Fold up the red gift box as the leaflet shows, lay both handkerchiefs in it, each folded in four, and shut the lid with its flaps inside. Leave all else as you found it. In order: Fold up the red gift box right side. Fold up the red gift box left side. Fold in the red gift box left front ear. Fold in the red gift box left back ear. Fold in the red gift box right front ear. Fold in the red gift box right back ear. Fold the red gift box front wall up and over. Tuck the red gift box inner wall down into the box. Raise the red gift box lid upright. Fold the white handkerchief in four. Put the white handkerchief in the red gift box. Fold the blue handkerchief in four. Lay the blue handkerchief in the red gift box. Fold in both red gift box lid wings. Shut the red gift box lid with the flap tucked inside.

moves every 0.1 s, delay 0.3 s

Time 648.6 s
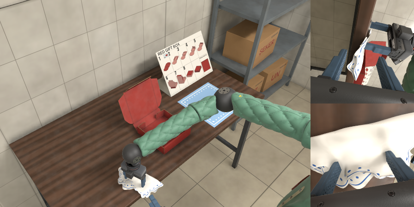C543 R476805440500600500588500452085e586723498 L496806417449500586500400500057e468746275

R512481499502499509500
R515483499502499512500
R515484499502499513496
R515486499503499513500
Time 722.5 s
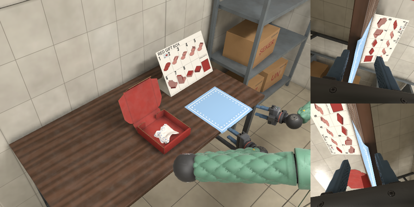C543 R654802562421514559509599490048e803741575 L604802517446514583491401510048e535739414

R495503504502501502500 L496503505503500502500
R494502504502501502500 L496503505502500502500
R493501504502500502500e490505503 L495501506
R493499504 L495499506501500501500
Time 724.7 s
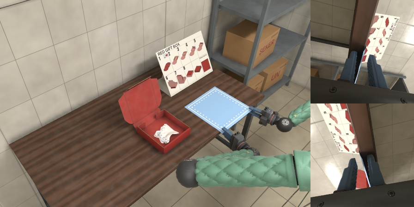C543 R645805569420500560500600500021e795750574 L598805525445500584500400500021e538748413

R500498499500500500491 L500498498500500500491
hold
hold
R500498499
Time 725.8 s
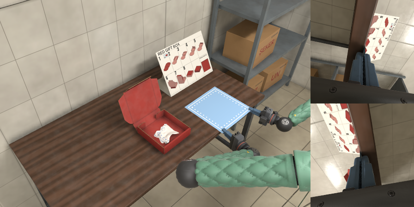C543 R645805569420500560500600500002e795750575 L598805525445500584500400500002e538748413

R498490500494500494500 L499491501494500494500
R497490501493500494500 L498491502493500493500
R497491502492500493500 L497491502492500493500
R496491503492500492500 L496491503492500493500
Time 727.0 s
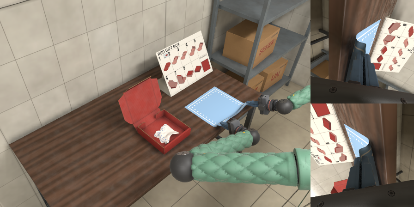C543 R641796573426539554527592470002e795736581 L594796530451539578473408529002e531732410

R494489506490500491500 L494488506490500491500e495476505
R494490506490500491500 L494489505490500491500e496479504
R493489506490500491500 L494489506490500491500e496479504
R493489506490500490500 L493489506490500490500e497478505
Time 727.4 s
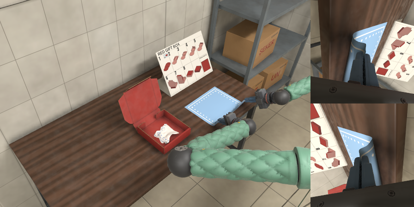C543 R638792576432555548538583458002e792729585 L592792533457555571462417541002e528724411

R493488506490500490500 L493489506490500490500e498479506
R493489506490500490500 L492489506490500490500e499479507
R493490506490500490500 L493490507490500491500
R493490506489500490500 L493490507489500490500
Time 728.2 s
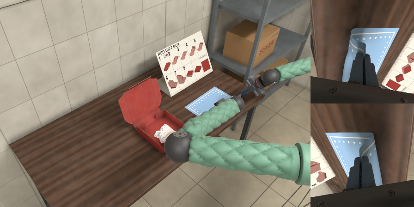C543 R633785582451583528557554438002e782719591 L586785539476583551443445561002e526706414

R492490507488500489500 L492490507489500489500
R492490507488500489500 L492490507488500489500e504491515
R492491508489500489500 L492491507488500489500
R492492508489500490500 L492491508489500490500
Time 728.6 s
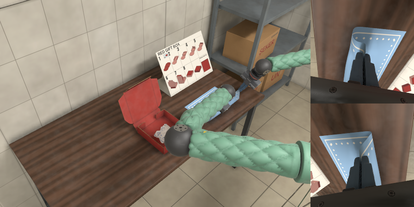C543 R629781586464592514564535431002e774716594 L583782542489592537436465568002e526700416

R492493508489500490500e469497506 L491493508489500490500
R491494508490500490500 L491494508490500491500
R490495509491500491500 L491496509491500491500
R490497509491500491500 L491498509491500491500
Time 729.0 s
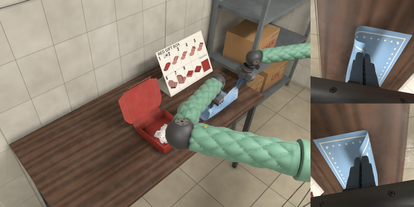C543 R626778589478598498567513427002e764715597 L579778546504598521432487573002e527697421

R490499510491500492500 L490501510491500491500
R490502510491500492500 L490503510491500492500
R490505511492500492500 L490504511491500493500
R489506511492500492500 L489505511492500493500e514513529
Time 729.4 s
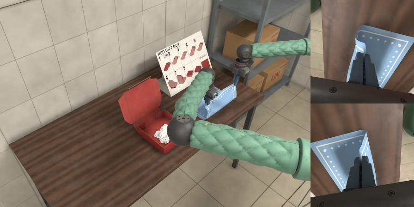C543 R622777593491598483568494427002e753713598 L575777550517598507432506573002e529699427

R488507511493500493500 L489507511493500493500e514513527
R489507510493500493500 L489508510493500493500e515513526
R489507509494500494500 L489508509493500494500e517517529
R490507510495500495500 L490507510494500495500e517514526
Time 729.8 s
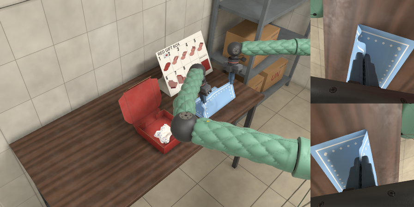C543 R618779599503596471566477429002e742715599 L571779556528596495434523571002e533703435

R491509509496500495500 L491509509496500496500
R491509509496500496500 L491509509496500497500
R492508508496500497500 L491509508496500497500
R492510508496500497500 L492510508497500497500
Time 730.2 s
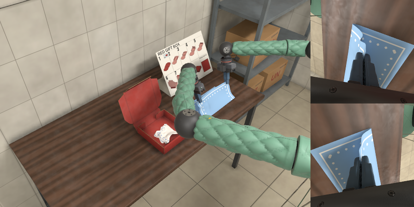C543 R613783603511592462564464432002e731717598 L566783560537592486437536568002e538706443

R492511508497500497500 L492511507497500497500
R491511507498500497500 L493511507497500497500
R493511506498500497500e469507492 L493512506497500498500
R494510505e470506493 L494511506498500499500
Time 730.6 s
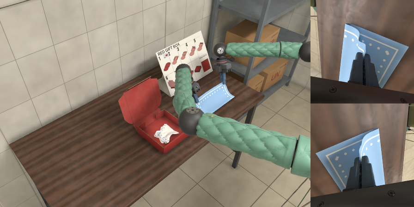C543 R609788607516589456562457434002e723720597 L562788564541589481439543566002e542711450

R496506504499500499500 L495506503499500499500
hold
hold
hold
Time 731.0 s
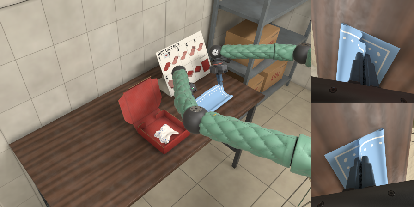C543 R606793611519586453560452436002e715722595 L559793568545587477440548564002e547714456

hold
hold
hold
hold
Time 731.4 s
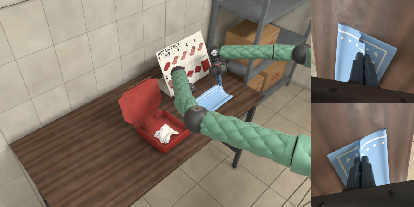C543 R606794611519586453560452436002e714722594 L559794568545586477440548564002e548715457

R497502501499500499500 L498503501499500499500
R495506504 L495507504
R493509505499500499500 L494510506499500499500
R494509506499500499500 L495509505499500499500
R495508505499500499500 L495507504
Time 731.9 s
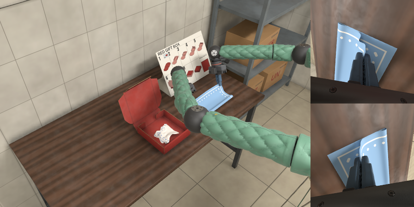C543 R605794612520586453559451436002e713723594 L558794569545586477441549564002e549716458

R495507504499500499500 L495506504499500499500
R495506503 L496506503
R496506504500500499500 L497506502499500499500
R496505503500500499500 L497505502499500500500
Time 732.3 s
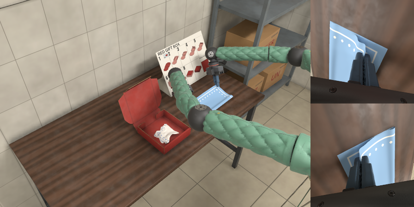C543 R603799615521585451559449437002e707725592 L556799571547585475441551563002e553719463

R496503502 L498504501499500500500
R499501501500500499500 L499501499
hold
hold
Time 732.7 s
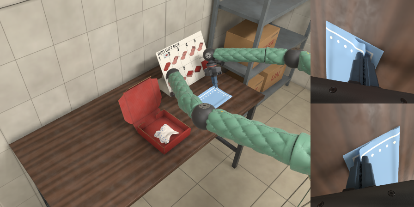C543 R600802617522584450558448438002e701726590 L554802574548584474442553562002e558721467

R500498498
hold
R500498498500500500512 L501499498500500500512
R500497499 L500498498
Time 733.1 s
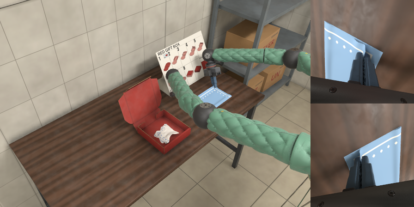C543 R600803617523584450558447438002e700726590 L554803574548584474442553562002e559721468

R500496499500500500516 L500497498500500500516
R500496499 L500496498
R500496499 L500497498
hold
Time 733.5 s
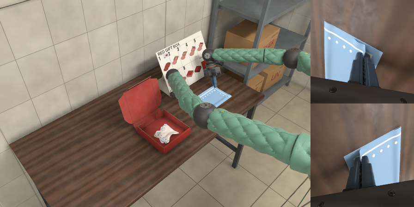C543 R600802617523584450558447438002e700726590 L554803574548584473442553562007e559722469

R500496499 L500496498
R500495500 L499495498
R499492502 L497492499
R498489504 L495489501
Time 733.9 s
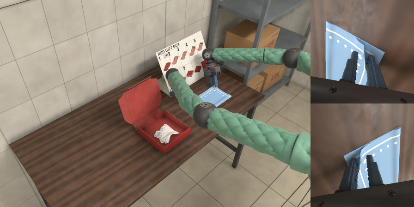C543 R600802618523584450558447438018e700726590 L553802574548584473442553562018e559721469

R497488505500500500503 L494488501500500500503
R497486506 L494487501
R497486506 L494487500
R498490504 L497490500
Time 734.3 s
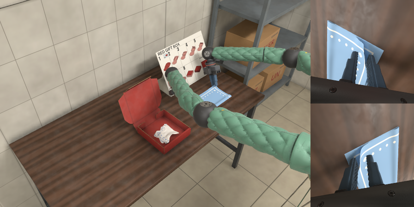C543 R599799619523584450558447438018e699725590 L552799575548584473442553562018e560720470

hold
R501498498
R501498498
hold
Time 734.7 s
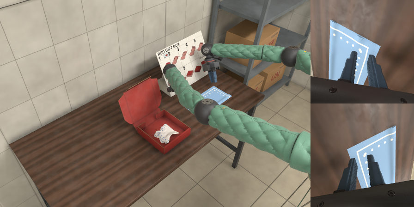C543 R598795622523583450558447438021e696723589 L549795576548584473442553562021e561718472

hold
R499496495502503500505e487499496 L502492494504500502503e500497501
R498494491505505500510 L503486489507500505506
R498491489506507499500 L503481485509500507500
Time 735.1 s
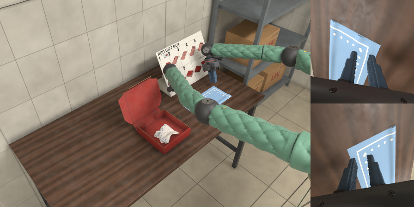C543 R598795622523583450558447438021e696723589 L549795576548584473442553562021e561718472

R498491488506507499512 L506482486509499507503
R498492490506508499500 L506483487509499506500
R498493491506508499505 L507485486509500506503
R497493490507508499500 L508486486509500507500
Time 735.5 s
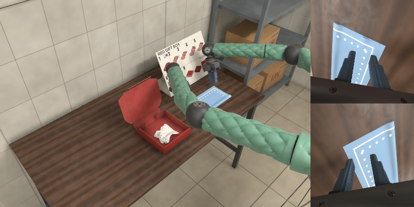C543 R597793619520586454552451431036e700721591 L551790573542589481439543567030e550713461

R497493489507508499505 L508487486509499507504e486491479
R498493489507508500500 L509491485509499507500e488493481
R498494489507508499506 L510494485510500507500e489497481
R497494489507509499500 L512496485509500507500e491498482
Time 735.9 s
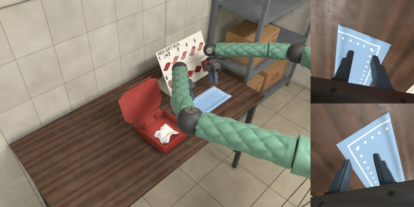C543 R596791615516590460543457421046e705720593 L554785568532594493435527571037e540707447

R497495490507509499505 L513498484509500508503
R498496491507509499500 L513499484509500508500
R497496490507509499505 L514499483510500508500
R496496490507509499500 L515498482510500508500
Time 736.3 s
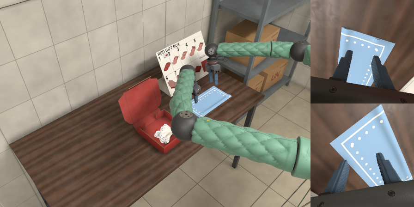C543 R595789611513594468532465412057e709718595 L558783562522597506432511573040e533702435

R496497490507509499505 L515498482509500509504
R497498491506510499500 L516499482509501509500e495496487
R497498491504511500506e493502498 L517499481510500509500
R497499491503511500500e491501498 L517499481510500509500
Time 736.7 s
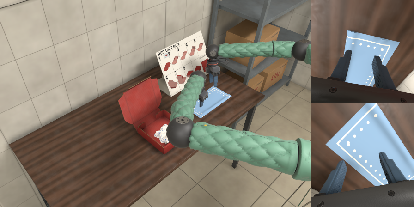C543 R594788608511596476520474406067e712716595 L564783555510598520432492573044e529700425

R496498490503511499505 L517498481510500509503
R496500490503511499500 L517499480509500509500
R496500491503512499505 L517499480510500509500
R497500492503512499500 L517498482510500509500
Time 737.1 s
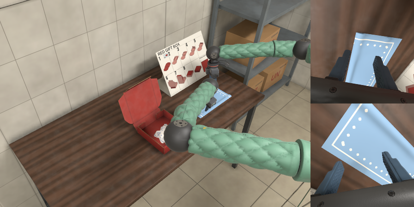C543 R592788604508598480505480402078e713715596 L571783548497594533434473571047e526696418

R496500492503511500506 L517498482510500509504
R496500492503511500500 L517498482510500509500
R497500492504511499505 L517499482510500509500
R497501492504512499500 L516499483510501509500e501514496
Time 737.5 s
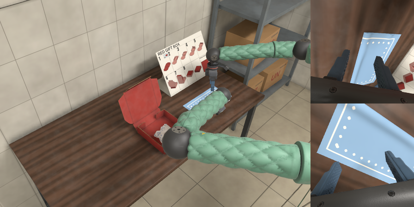C543 R591789601506598483488484402089e712716596 L578783541485587546439455565051e525698411

R496501492503512499500 L515499484510500509500
R496501492503511500500 L516500484510500509500
R496501492503511500500e489503497 L517503484509500509500
R497502492503511500500e489502497 L518506484509500509500
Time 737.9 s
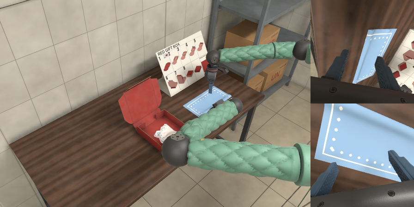C543 R589790598505599487472489405094e712716596 L584783534475577558446439558051e524704407

R497502493503511499500e489502497 L518508484510500509500
R497503493503510499500 L519510484510500509500
R497502492503510499500 L518511485510500509500
R497502492503510500500 L516511487510500509500
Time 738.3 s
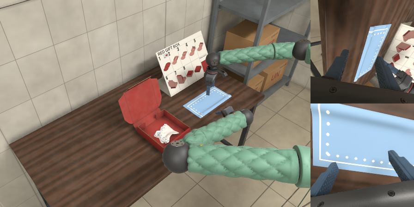C543 R587791596503600491457493410094e711716595 L591784528465565567455425549051e525711406

R497503492503510500500 L516513487510500509500e507525504
R497504493503510500500 L515513488509500509500e508524505
R497504493502510500500 L513512491509500508500e509524505
R497508493502509501500 L510513494509500508500e508523504
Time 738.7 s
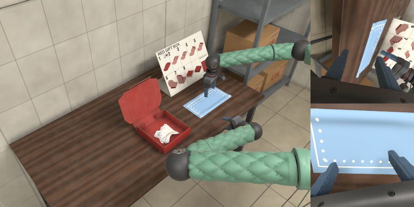C543 R586793593503600495444497417094e710717595 L598789522458550576465414537051e527724406

R497511492502509502500 L509513495509500508500
R497514492503509502500 L506511498509500509500
R498514493502508502500 L504510499509500508500
R498509495501505501500 L504510501509500508500
